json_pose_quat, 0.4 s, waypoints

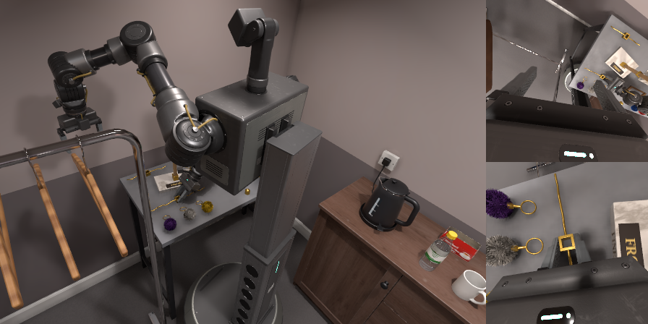R 396 40 19, 14 64 -75, 98 -22 0, 27. L 536 337 411, 0 0 -100, 0 -100 0, 110. Base. Camera -407 685 1038, 45 -66 -60, -77 -63 10
{"right": {"position": [0.396, 0.040, 0.019], "rotation": [0.221, -0.730, -0.585, -0.275], "gripper": 0.027}, "left": {"position": [0.536, 0.337, 0.411], "rotation": [0.000, -1.000, 0.000, 0.000], "gripper": 0.110}, "base": [0.000, 0.000, 0.000]}

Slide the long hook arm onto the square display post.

{"right": {"position": [0.411, 0.023, 0.180], "rotation": [0.209, -0.750, -0.560, -0.283], "gripper": 0.000}}
